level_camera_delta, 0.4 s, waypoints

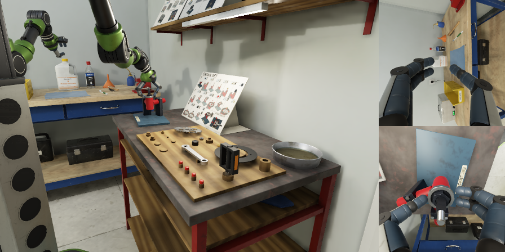R -225 238 1302, -1 100 -1, -83 -1 -55, 48, tips 0 -33 130, 12 31 131, -12 32 131. L -725 -19 1402, -4 30 95, 1 95 -30, 30, tips 0 24 145, 12 -23 146, -12 -23 146. Base. Camera 1223, 0 30 95, 100 -1 0

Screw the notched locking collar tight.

R503501501502422499495t500500500i500495500m500495500 L501500501500500500501t500500500i500500500m500500500 B500500500
